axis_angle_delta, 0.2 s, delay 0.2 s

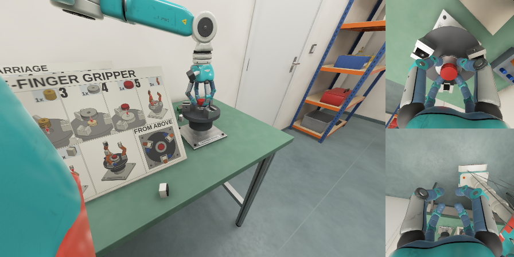R 398 -325 322, 0 0 -100, -67 75 0, 33, tips 0 -23 123, 23 0 123, 0 23 123, -23 0 123. L 489 357 142, 1 -1 -100, -91 41 -1, 37, tips 0 26 123, 26 0 123, 0 -24 122, -23 0 122. Base. Head 44 33. Camera 140 62 320, 60 58 -55, 70 -72 0

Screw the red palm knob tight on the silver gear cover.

right position: 0.0 0.0 0.0; gripper: 3.3; thumb: 0.0 0.1 0.0; index: 0.0 0.0 0.0; middle: 0.0 0.0 0.0; ring: 0.0 0.0 0.0
left position: 0.0 0.0 2.8; rotation: 0.68 -0.54 0.49 0.1; gripper: 3.7; thumb: 0.0 -0.1 0.0; index: 0.1 0.0 0.0; middle: 0.0 -0.1 0.0; ring: -0.3 0.0 0.0
base: 0.0 0.0 0.0
